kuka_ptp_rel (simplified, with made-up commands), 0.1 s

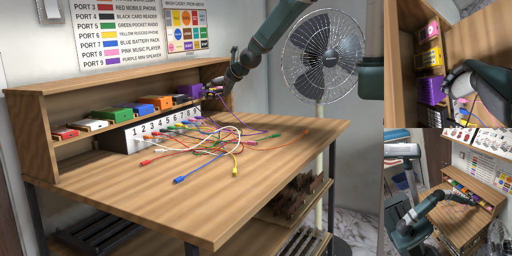R joints -88 60 76 -7 137, 77 791 922, -38 91 -15, 55 9 -83, 0, tips 19 42 122, 23 52 123, 5 56 125. Torso joints 645. Base. Camera -987 6 1117, 75 61 -25, 61 -79 -8

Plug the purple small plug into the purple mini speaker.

GRIP(0.2)
